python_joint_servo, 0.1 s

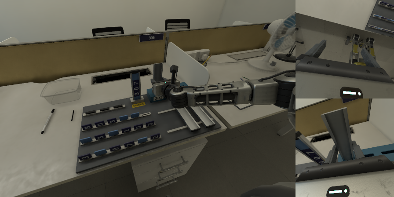R joints 72 55 -98 111 -11 -58 101, 583 -228 129, 97 0 -26, -1 -100 0, 44. L joints 143 79 -107 125 120 -113 50, 280 320 303, 0 0 -100, 0 -100 0, 110. Torso joints 321. Base. Head -18 42. Camera 120 -26 461, 71 -23 -67, -31 -95 0
right.servo_j([1.262, 0.954, -1.714, 1.937, -0.191, -1.005, 1.762])
right.gripper.move(0.044)
left.servo_j([2.494, 1.382, -1.860, 2.181, 2.087, -1.970, 0.881])
left.gripper.move(0.110)
torso.move(0.321)
base.move(0.000, 0.000, 0.000)
head.move(-0.313, 0.734)

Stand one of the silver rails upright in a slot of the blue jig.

right.servo_j([1.247, 0.948, -1.713, 1.926, -0.207, -1.002, 1.772])
right.gripper.move(0.034)
